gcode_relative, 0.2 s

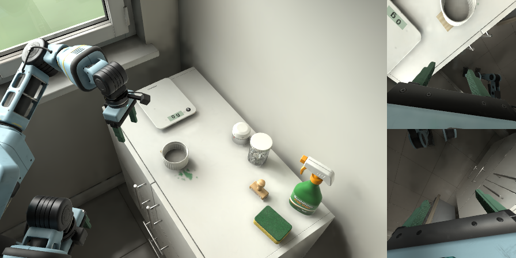R 426 70 96, 0 0 -100, 0 100 0, 110. L 436 448 123, 9 -4 -100, -13 -99 3, 76. Camera 789 -162 984, -14 60 -79, 98 22 0

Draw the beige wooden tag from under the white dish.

T2 G91 G1 X18.8 Y7.6 Z-9.9 A-1.6 B-4.4 C-6.6 S76.0
